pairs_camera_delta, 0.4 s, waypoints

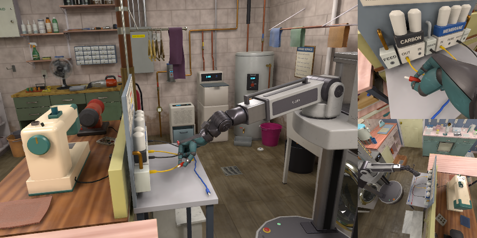R 16 178 1054, -29 92 -28, -80 -8 59, 0, tips 15 36 122, 16 59 122, 7 33 70, -8 29 64, -17 31 57. Base. Camera 591, -4 -95 -30

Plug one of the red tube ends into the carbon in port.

position x=-46 y=-15 z=+31 rotation rx=+2.8 ry=+24.7 rz=+9.1 grip=+1 thumb thumb_x=+3 thumb_y=+18 thumb_z=-7 index index_x=+3 index_y=-14 index_z=-4 middle middle_x=+0 middle_y=+0 middle_z=+0 ring ring_x=+0 ring_y=+0 ring_z=-1 little little_x=+0 little_y=+0 little_z=+1 | base forward=+0 left=+0 turn_left=+0.0
